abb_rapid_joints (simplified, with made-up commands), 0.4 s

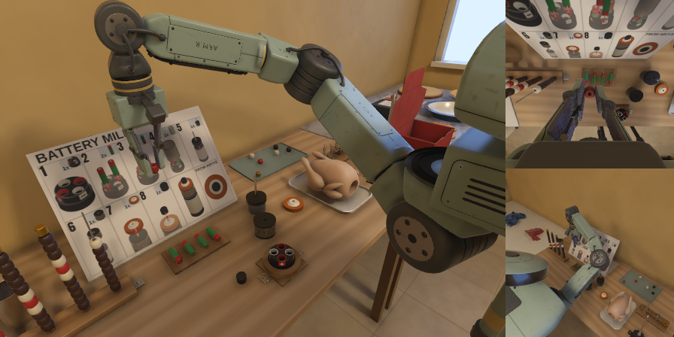R joints 18 118 -74 85 -67 105 -106, 669 261 247, 8 0 -100, 1 -100 0, 18. Torso joints 579. Base. Camera 153 421 510, 67 -55 -50, -65 -75 -5
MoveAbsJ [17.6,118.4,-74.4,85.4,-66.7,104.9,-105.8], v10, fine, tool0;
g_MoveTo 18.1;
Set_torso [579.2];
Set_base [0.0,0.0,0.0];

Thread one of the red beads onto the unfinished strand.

MoveAbsJ [1.8,120.9,-79.3,75.1,-68.2,105.3,-101.7], v300, fine, tool0;
g_MoveTo 15.1;
